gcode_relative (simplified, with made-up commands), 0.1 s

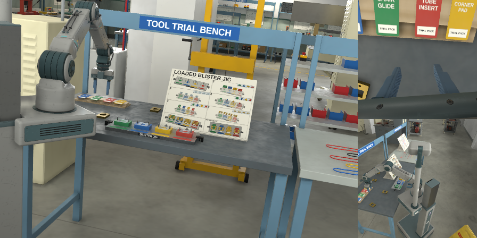R 527 415 924, -1 0 -100, 70 -72 -1, 56. Base. Camera -677 -1470 1423, 66 70 -26, 74 -66 11

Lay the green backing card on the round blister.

G91 G1 X2.6 Y22.6 Z-3.8 A0.2 B0.0 C-2.0 S56.0
